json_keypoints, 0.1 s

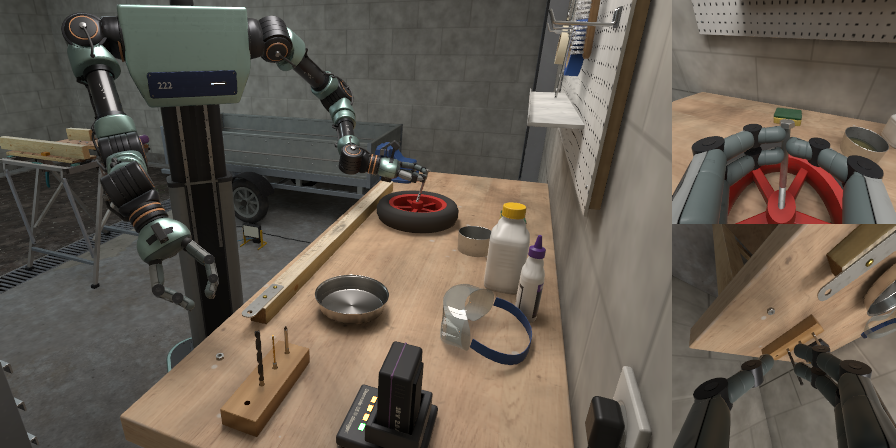R 726 -89 994, 63 36 -69, -20 93 30, 21, tips 0 -20 145, 12 19 146, -12 18 147. L 346 616 1018, 49 85 -20, 87 -50 1, 0, tips 0 11 129, 12 -7 131, -12 -7 130. Camera 1409 -112 1390, -86 35 -38, 38 93 0
{"right": {"points": [651.2, -131.5, 1076.8, 730.3, -107.9, 987.3, 722.2, -69.4, 999.9], "thumb": [0.0, -19.8, 145.5], "index": [11.5, 18.9, 146.3], "middle": [-11.5, 18.3, 146.6]}, "left": {"points": [287.3, 514.7, 1042.5, 354.9, 611.4, 1018.4, 337.2, 621.6, 1018.2], "thumb": [0.0, 10.7, 128.9], "index": [11.5, -6.8, 130.6], "middle": [-11.5, -6.9, 130.1]}}

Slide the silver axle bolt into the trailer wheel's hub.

{"right": {"points": [651.3, -131.2, 1076.9, 730.4, -107.4, 987.5, 722.4, -69.4, 999.8], "thumb": [0.0, -20.3, 145.1], "index": [11.5, 19.2, 146.2], "middle": [-11.5, 18.6, 146.7]}, "left": {"points": [282.6, 508.9, 1032.5, 351.0, 606.8, 1016.7, 333.4, 616.9, 1016.5], "thumb": [0.0, -3.3, 119.0], "index": [11.5, 5.7, 121.1], "middle": [-11.5, 5.4, 121.8]}}
